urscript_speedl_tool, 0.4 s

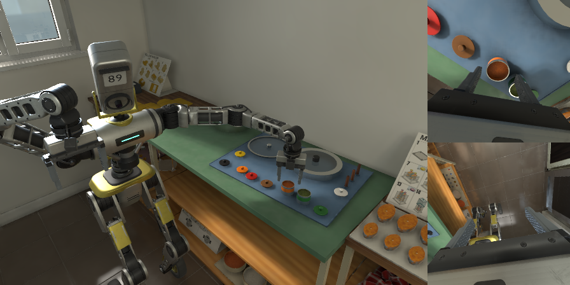R -359 439 630, 0 100 0, -76 0 -64, 110. L 287 744 991, 1 100 0, 95 -1 -32, 72. Base. Camera 1641, -2 49 87, 100 4 0

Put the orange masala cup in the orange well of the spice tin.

speedl(in_tool([0.000, 0.000, 0.000, 0.00, 0.00, 0.00]), a=5) # right
rq_move(0) # right
speedl(in_tool([-0.001, -0.003, 0.066, 0.00, 0.00, 0.00]), a=5) # left
rq_move(88) # left
set_base([0.000, 0.000, 0.000])
